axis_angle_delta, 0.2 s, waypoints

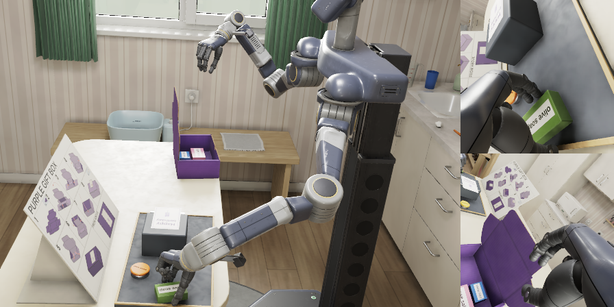R 420 -379 1177, 22 27 -94, 61 71 35, 34, tips 15 22 124, 23 71 125, 6 72 125, -10 40 65, -21 39 59. L 524 504 871, 33 8 -94, -23 97 0, 70, tips 15 -5 124, 23 -89 125, 6 -89 125, -10 -41 66, -21 -39 59. Base. Camera 519 1554 1747, -10 -90 -43, -99 7 7

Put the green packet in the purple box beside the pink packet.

right position: 0.0 0.0 0.0; gripper: 3.4; thumb: 0.0 0.0 0.0; index: 0.0 -0.1 0.0; ring: 0.0 0.0 0.0; little: 0.0 0.0 -0.1
left position: 0.0 0.0 0.0; gripper: 5.9; thumb: 0.0 -0.4 0.0; index: 0.0 0.5 0.0; middle: 0.0 0.5 0.0; ring: 0.0 0.0 -0.1; little: 0.0 0.0 0.0
base: 0.0 0.0 0.0
